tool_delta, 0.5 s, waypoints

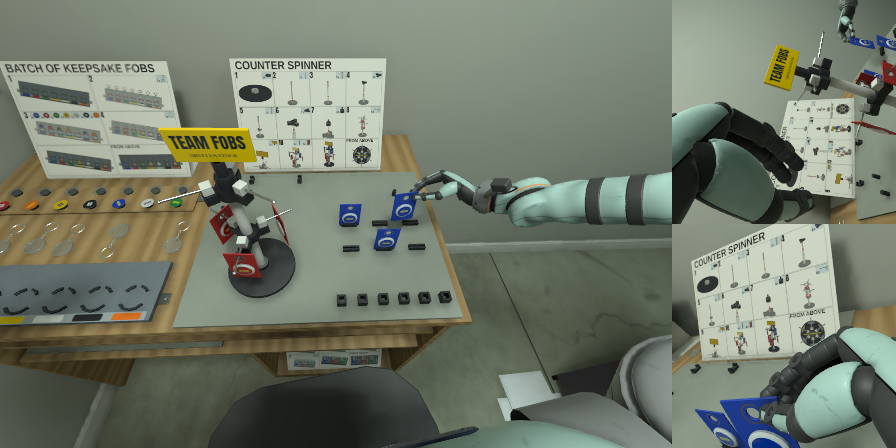R 179 407 397, -91 41 -9, -9 3 100, 0, tips 13 34 104, 19 44 105, 6 43 105. L -412 241 152, 10 80 59, -78 43 -45, 14, tips 12 -26 105, 20 -53 106, 6 -53 105. Base. Head -10 48. Camera 552, 1 79 61, 100 -1 0

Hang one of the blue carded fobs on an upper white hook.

R651430595556499475500t501511496i499496498m499494497 L500500500500500500500t500500500i500500500m500500500
